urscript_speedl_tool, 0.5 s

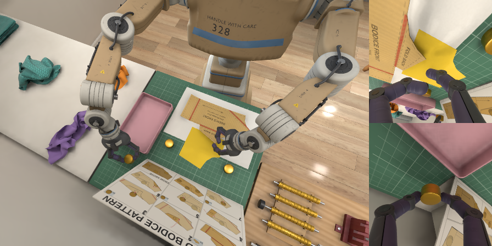R -267 670 102, 9 90 -42, 98 1 22, 28, tips 0 -23 145, 0 23 146. L 72 694 155, -45 88 12, 6 17 -98, 0, tips 0 0 146, 0 -11 108. Base. Camera 1522, -7 94 34, 100 7 0

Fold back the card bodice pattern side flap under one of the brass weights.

speedl(in_tool([0.047, 0.213, -0.030, -0.11, 0.00, -0.17]), a=5) # right
rq_move(227) # right
set_thumb([0.000, 0.000, 0.000]) # right
set_index([0.000, 0.000, 0.000]) # right
speedl(in_tool([0.000, 0.000, 0.000, 0.00, 0.00, 0.00]), a=5) # left
rq_move(255) # left
set_thumb([0.000, 0.000, 0.000]) # left
set_index([0.000, 0.000, 0.000]) # left
set_base([0.000, 0.000, 0.000])
